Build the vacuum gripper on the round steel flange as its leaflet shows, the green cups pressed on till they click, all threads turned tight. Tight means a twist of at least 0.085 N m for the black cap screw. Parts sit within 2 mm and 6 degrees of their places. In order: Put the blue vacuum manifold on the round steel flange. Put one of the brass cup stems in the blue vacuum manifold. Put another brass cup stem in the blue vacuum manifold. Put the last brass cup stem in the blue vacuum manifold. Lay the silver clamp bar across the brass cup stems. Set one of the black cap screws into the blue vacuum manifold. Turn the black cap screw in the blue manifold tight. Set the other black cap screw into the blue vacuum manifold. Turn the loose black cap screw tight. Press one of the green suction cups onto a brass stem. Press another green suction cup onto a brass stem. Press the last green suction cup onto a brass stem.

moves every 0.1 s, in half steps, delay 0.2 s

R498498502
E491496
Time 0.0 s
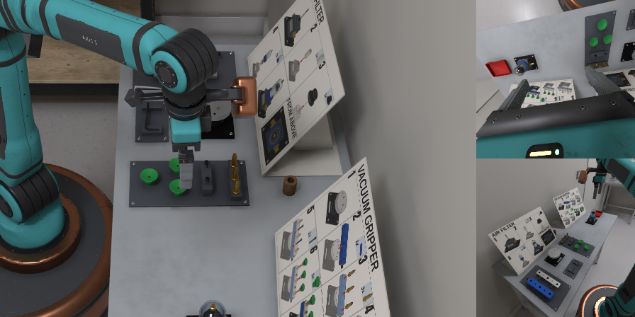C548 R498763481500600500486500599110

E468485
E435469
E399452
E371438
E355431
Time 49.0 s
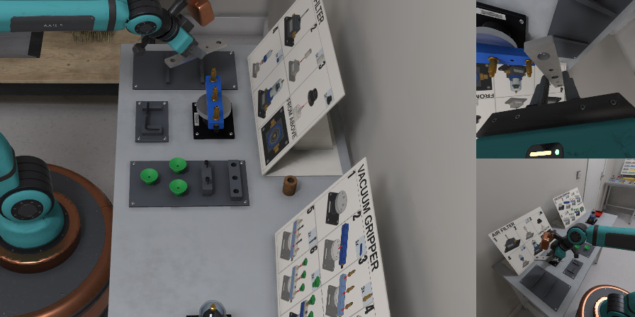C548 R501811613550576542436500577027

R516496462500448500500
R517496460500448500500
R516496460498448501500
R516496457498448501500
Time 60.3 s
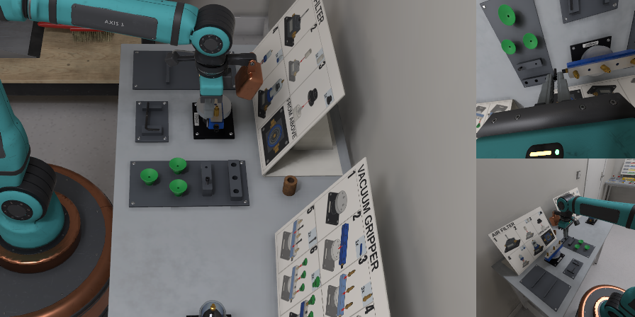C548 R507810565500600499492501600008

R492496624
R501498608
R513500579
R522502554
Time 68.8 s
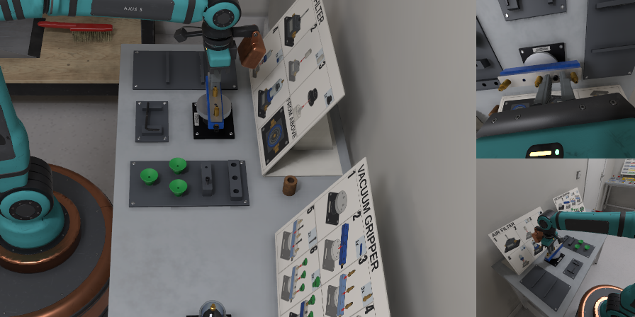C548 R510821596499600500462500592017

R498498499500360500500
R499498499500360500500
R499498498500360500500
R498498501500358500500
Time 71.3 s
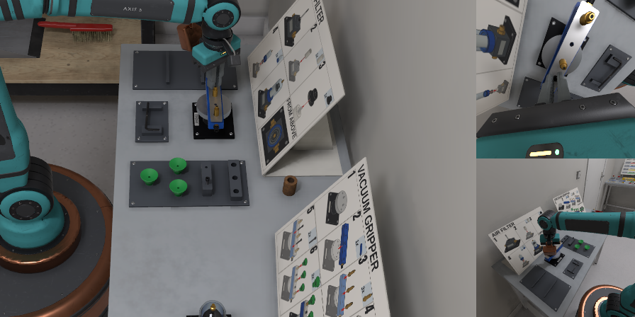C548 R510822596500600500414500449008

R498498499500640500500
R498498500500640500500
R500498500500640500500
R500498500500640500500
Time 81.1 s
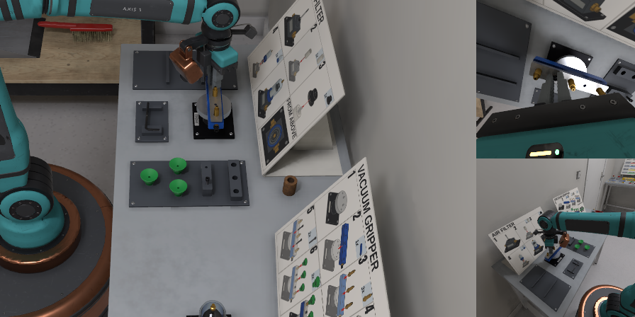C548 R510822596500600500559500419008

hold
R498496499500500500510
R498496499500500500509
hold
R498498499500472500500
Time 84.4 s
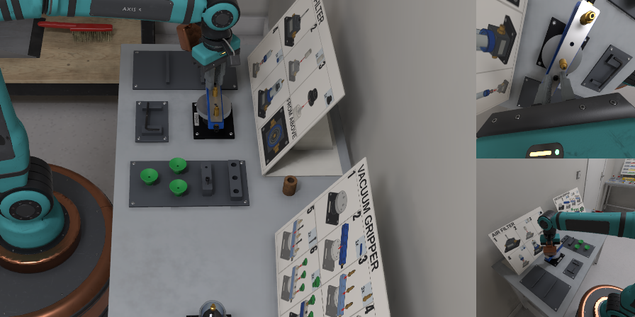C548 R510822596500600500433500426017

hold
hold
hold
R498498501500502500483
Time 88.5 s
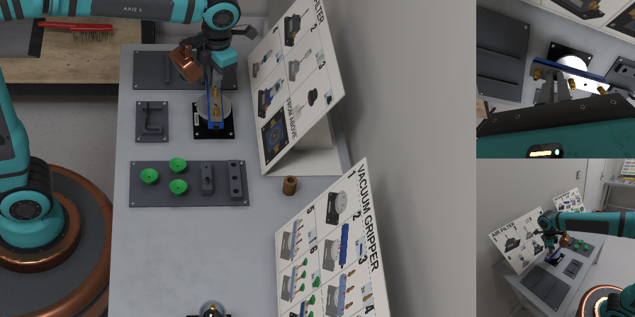C548 R510822596500600500557500418008

hold
hold
hold
R498498499500472500500
R498498499500428500500
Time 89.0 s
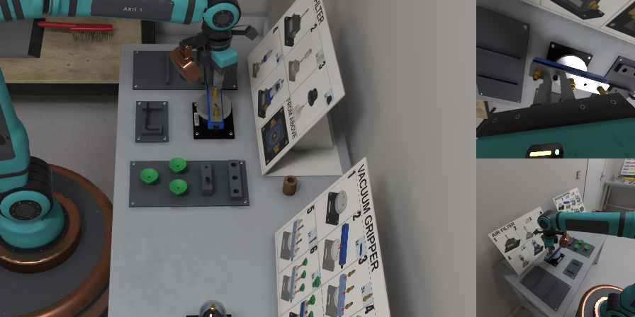C548 R510822596500600500557500418017

R498498499500388500500
R497496500500366500500
R497496500502360499500
R498498501502360499500
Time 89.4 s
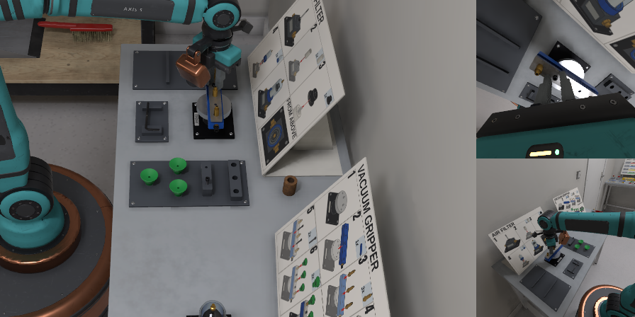C548 R510822596499600500590500456017

R498498501502360499500
R498498500500360498500
R498498500500360498500
R498498499501360498500
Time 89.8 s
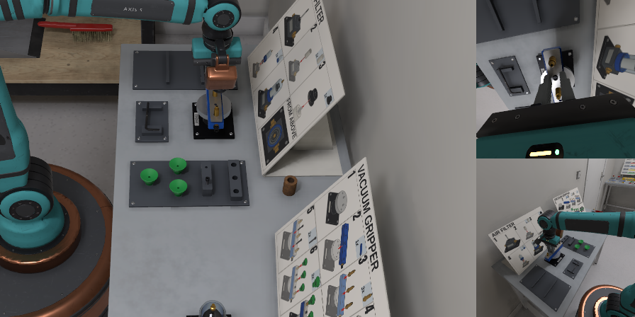C548 R510822596499600500597501525017

R498498499500360500500
R499498499500358500500
R499498498500358500500
R497498499502360499500
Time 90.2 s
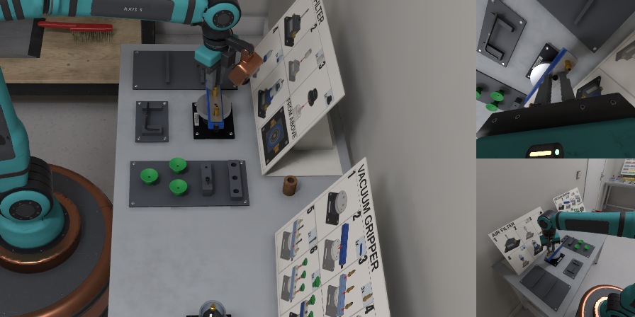C548 R510822596499600500549500587017

R498498500502360500500
R498498500502360498500
R498498500500360498500
R498498499501360498500
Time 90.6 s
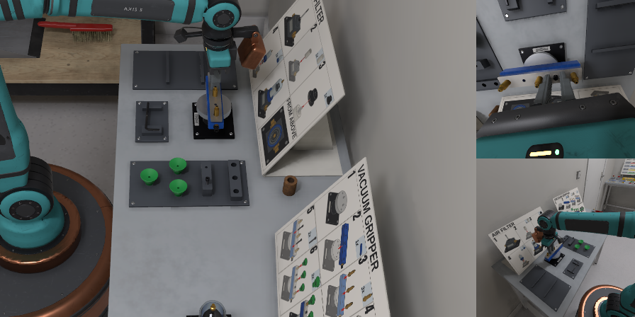C548 R510822596499600500462500592017

R498498499500360500500
R499498499500360500500
R499498498500360500500
R497498499500360500500
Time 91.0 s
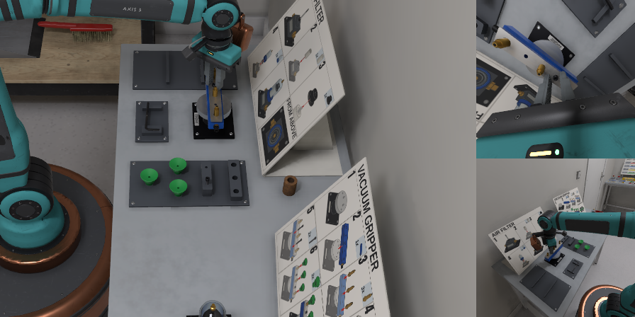C548 R510822596500600500411500546017

R498498500500358500500
R498498500500358500500
R498498500500360500500
R498498499500360500500
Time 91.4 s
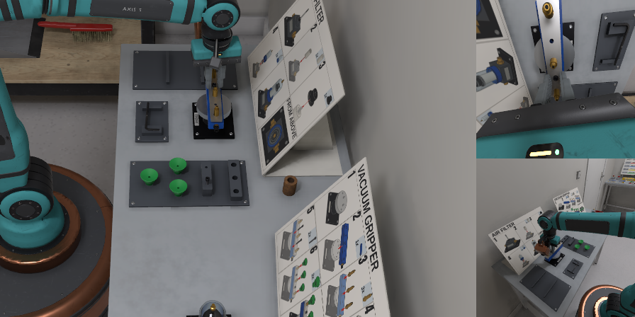C548 R510822596500600500405500467017

R498496499500388500500
R499496501500430500500
hold
R498498501
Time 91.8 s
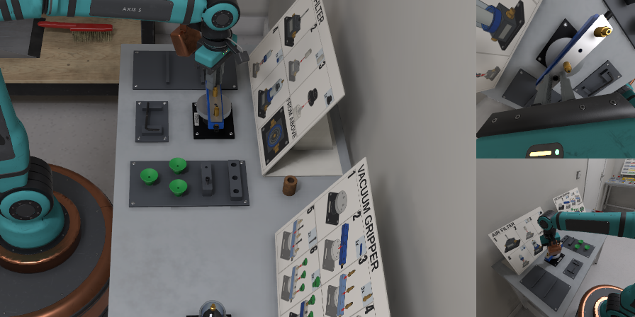C548 R510822596500600500455500411017

hold
hold
R497498499500500500483
hold
hold
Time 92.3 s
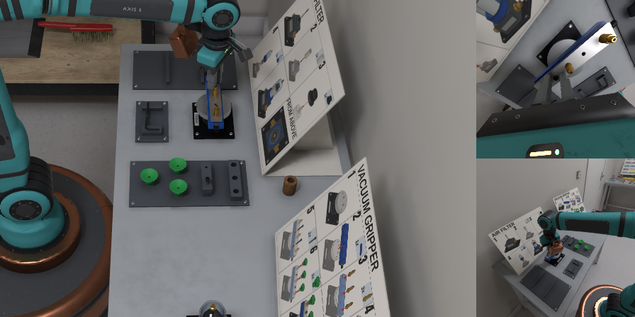C548 R510822596500600500458500409015

hold
R497498499500512500500
R499498498500550500500
R499498498500592500500
R499498498500624500500
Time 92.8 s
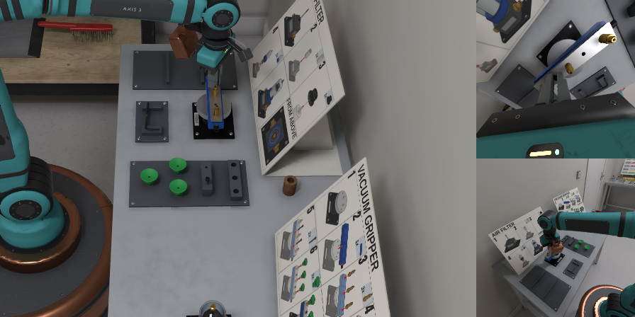C548 R510822596500600500458500409008

R499498498500636500500
R499498499500640500500
R498498499500640500500
R498498499500640500500
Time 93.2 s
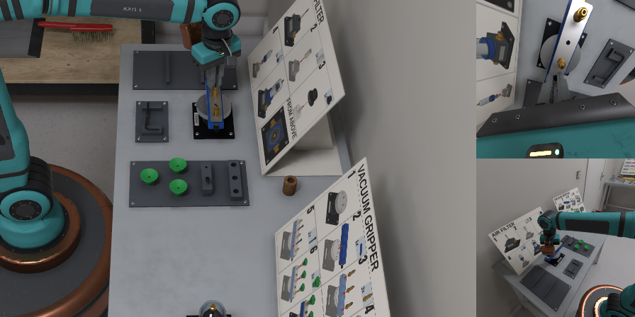C548 R510822596500600500414500449008

R498498500500640500500
R500498500500640500500
R500498500500640500500
R500498500500640500500
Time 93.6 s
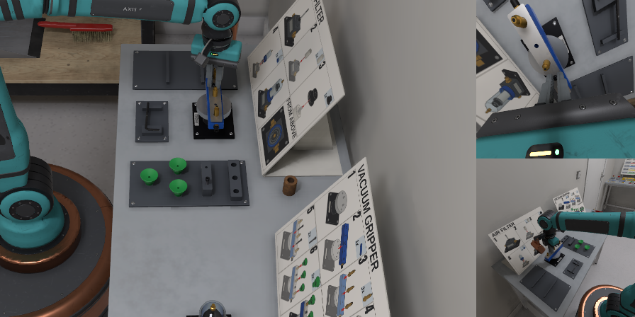C548 R510822596500600500404499526008

R500498500499640498500
R500498500498640499500
R500498500498640499500
R500498500498640499500
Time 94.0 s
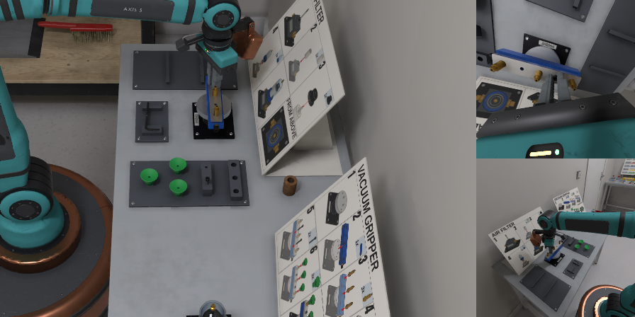C548 R510822596499600501452499588008

R500498498498642500500
R500498498498642500500
R499498498497640499500
R499498498499640498500
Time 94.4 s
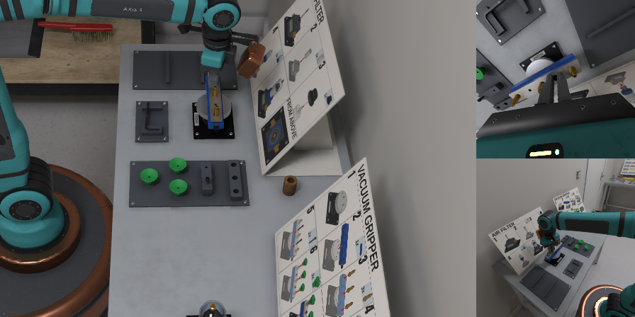C548 R510822596499600500530500595008

R499498498499640498500
R498498499500640500500
R498498499499640502500
R498498499499640502500
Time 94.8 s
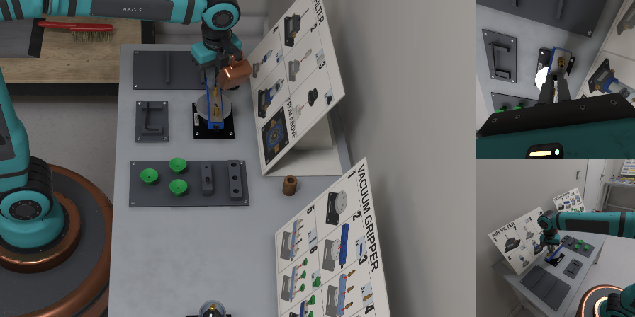C548 R510822596500600500590500544008

R498496498500640502500
R500496498500640500500
R499496498500630500500
R499496498500592500500
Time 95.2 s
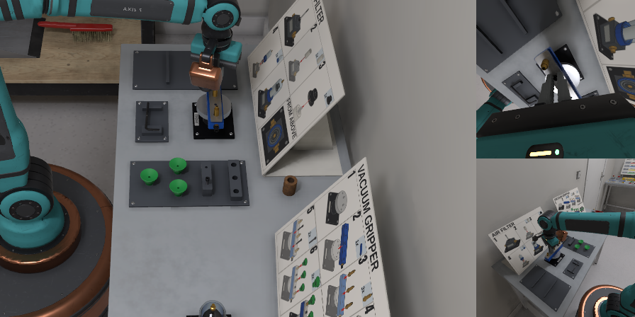C548 R510822596500600500594500466008

hold
R498496499500516500500
hold
hold
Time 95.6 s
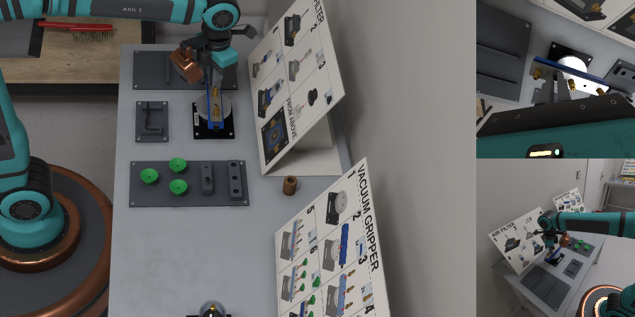C548 R510822596500600500558500419008

R498496499500500500510
R498496499500500500509
hold
R498498499500472500500
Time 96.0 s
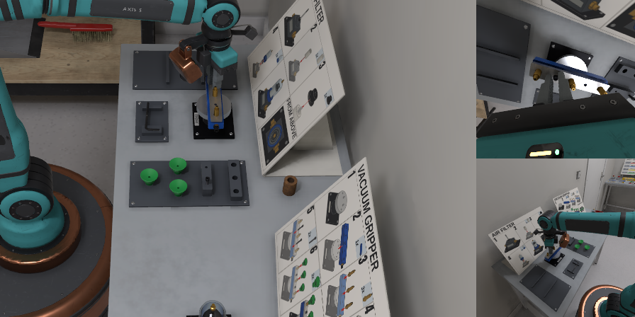C548 R510822596500600500558500418018

R498498499500428500500
R498498499500388500500
R497498500500368500500
R498498501500362500500
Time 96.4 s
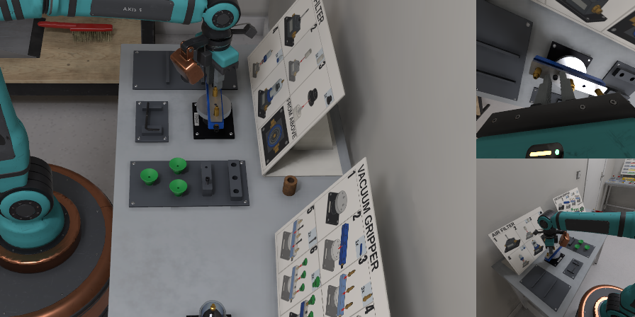C548 R510821596500600500568500427017

R498498501499360498500
R498498501499358498500
R498498500500358498500
R498498500500360500500
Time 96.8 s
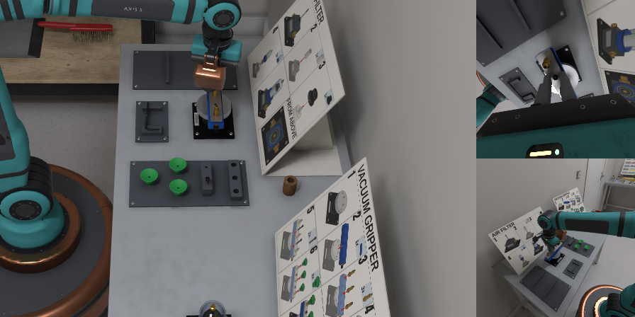C548 R510821596499600500600501505017

R498498499500360500500
R498498499500360500500
R499498499501360499500
R497498500502360499500
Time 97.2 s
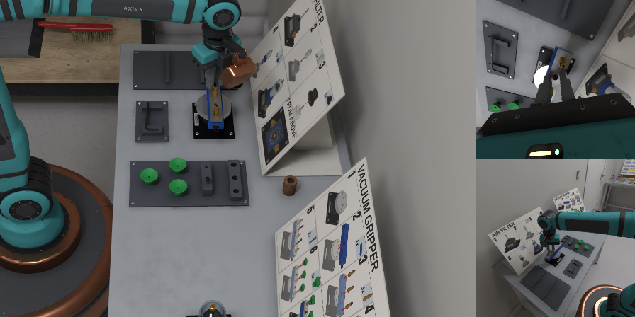C548 R510822596499600500573501569017

R497498499502360499500
R498498498500360500500
R498498500500360500500
R498498500500358500500
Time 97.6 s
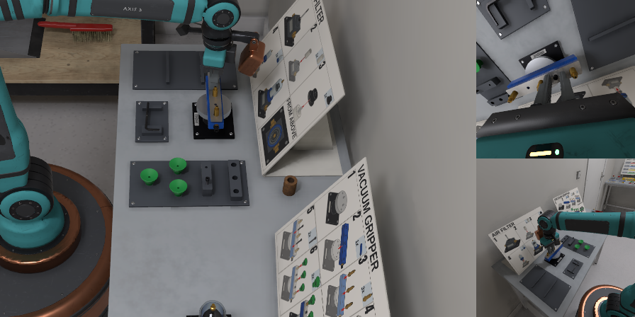C548 R510822596500600500501500600017

R498498499502358501500
R498498499502360501500
R499498499500360500500
R500498500500360500500
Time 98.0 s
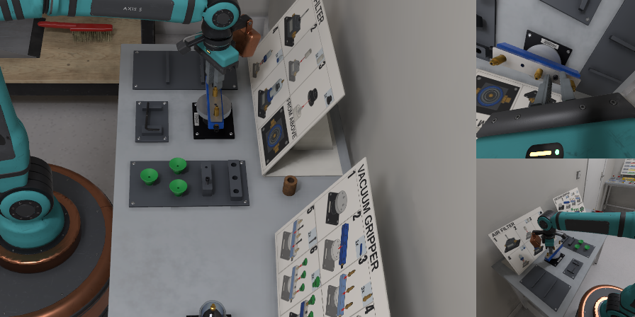C548 R510822596500600500422500562017

R498498501502360499500
R498498500502360500500
R498498500500360500500
R498498500500360500500
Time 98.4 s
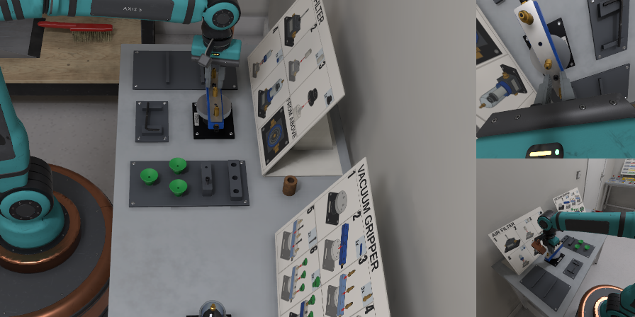C548 R510822596500600500400500497017

R498498499500360500500
R498498499500386500500
R499498499500430500500
hold
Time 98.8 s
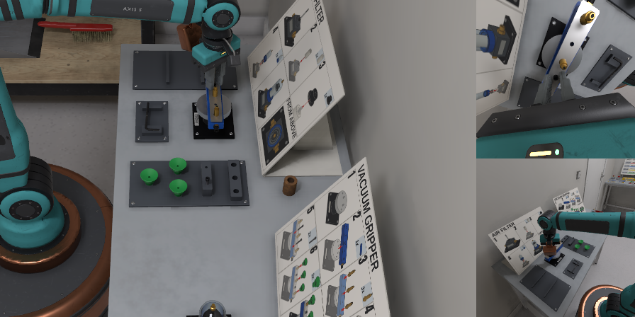C548 R510822596500600500433500426017

hold
hold
hold
R498498501500500500483
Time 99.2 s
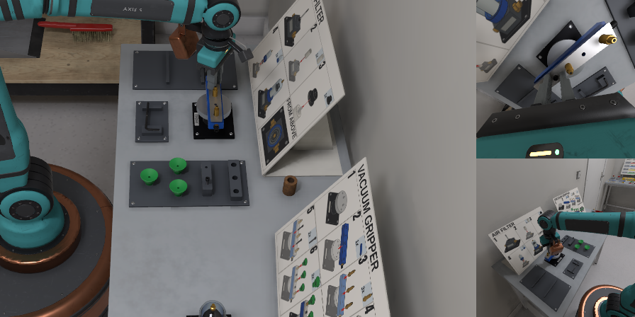C548 R510822596500600500459500409017

hold
hold
hold
R497498499500510500500
R497498499500550500500
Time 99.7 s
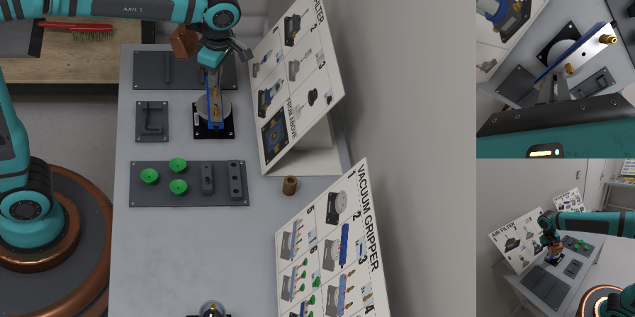C548 R510822596500600500459500409008

R497498499500592500500
R497498499500624500500
R497498500500636500500
R497498500500638500500
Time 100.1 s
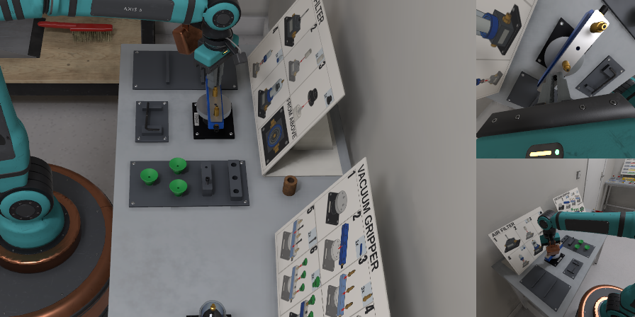C548 R510822596500600500426500433008

R498498499500638500500
R498498499500638500500
R498498500500634500500
R500498500500618498500
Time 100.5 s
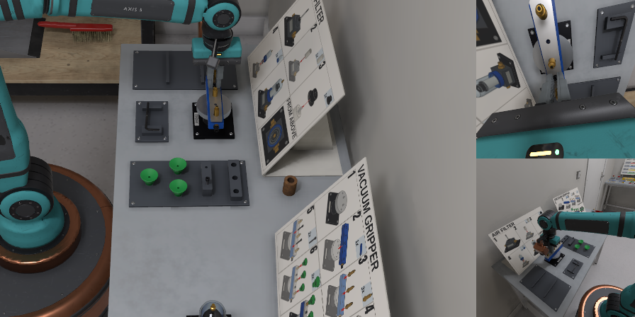C548 R510822596499600500400499495008

R500498500500598498500
R500498500499582498500
R500498500500574500500
R500498500500572500500
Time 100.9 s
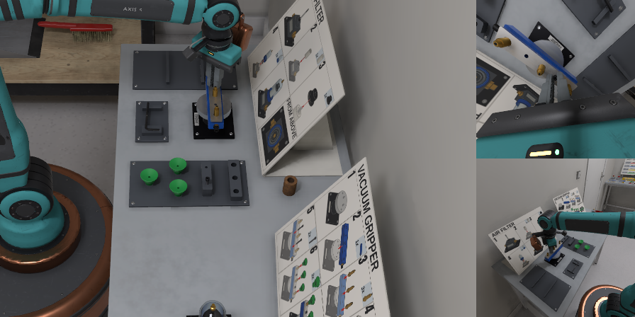C548 R510822596499600500418499558008

R500498500499572499500
R500498500498574499500
R500498500498568499500
R500498500501548498500
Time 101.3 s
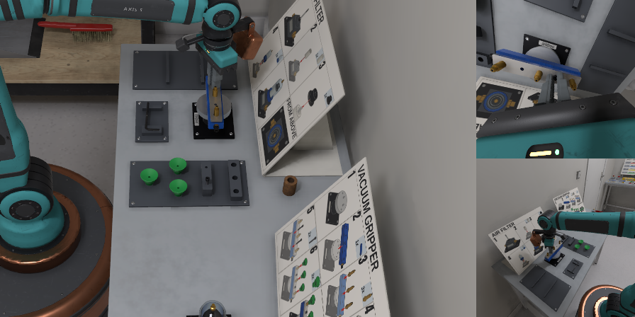C548 R510822596499600500448499586008

R500498500501526498500
hold
hold
hold
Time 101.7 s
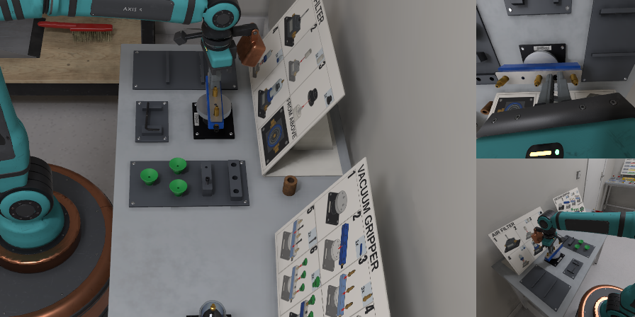C548 R510822596500600500472500596008

R498498499500500500510
hold
hold
hold
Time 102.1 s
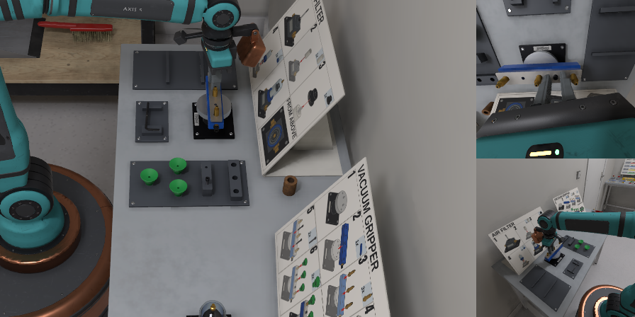C548 R510822596499600500473500596018

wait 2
R498488499
R499478498
R498464493
R499454483500502500500
R498456456500504500500
R497464427500506500503
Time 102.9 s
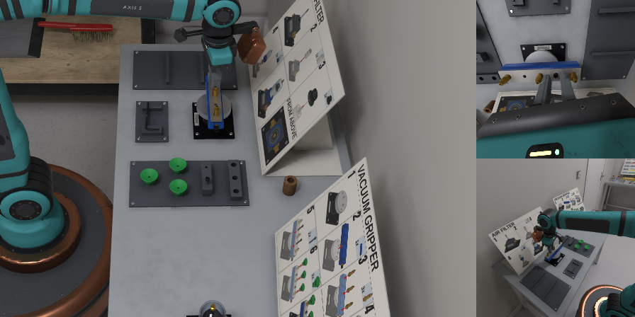C548 R510819596500600500473500596018

R497480396498508499500
R497492375498510499504
R497500363498512500500
R498502360498512500500
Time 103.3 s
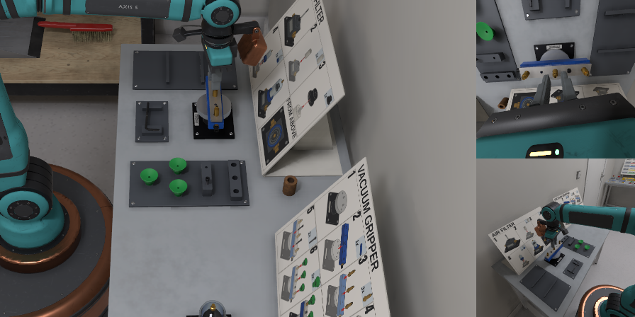C548 R510813583500600500476500597022

R496502358498512500500
R497504361498512500503
R496510365498512500500
R498518374498512500500
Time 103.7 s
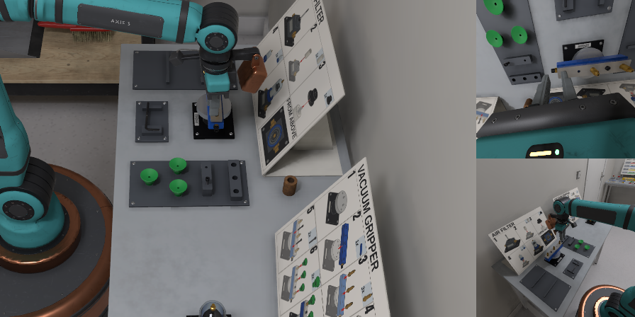C548 R510813563500600500482500598022

R497532393
R499548413498506500500
R497560435498504500500
R499564450
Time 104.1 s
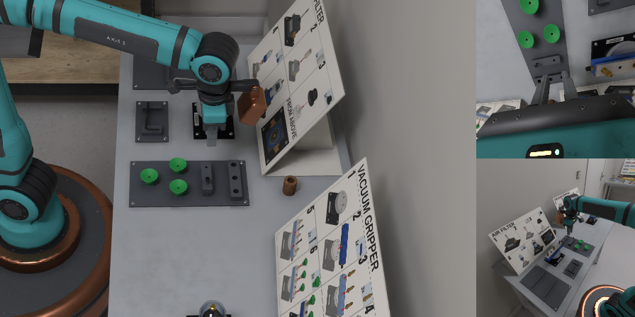C548 R510816542500600501489499599025

R498554464498502500500
R498538476
R497520488
hold
